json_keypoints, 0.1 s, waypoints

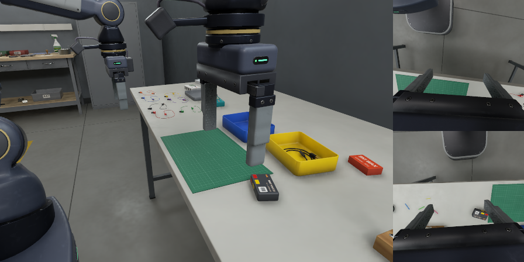R 425 -99 209, 0 0 -100, 0 100 0, 110. L 330 338 166, 0 0 -100, 0 100 0, 110. Camera 264 -363 346, 36 85 -39, 92 -40 -2
{"right": {"points": [425.5, -99.5, 329.3, 425.3, -164.4, 209.3, 425.3, -34.4, 209.4]}, "left": {"points": [330.6, 338.5, 286.2, 330.2, 403.2, 166.1, 330.3, 273.2, 166.3]}}

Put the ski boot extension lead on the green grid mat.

{"right": {"points": [426.0, -98.0, 329.9, 425.9, -163.1, 209.9, 426.0, -33.1, 209.8]}, "left": {"points": [330.1, 338.2, 286.0, 330.0, 403.1, 165.9, 329.9, 273.1, 166.0]}}
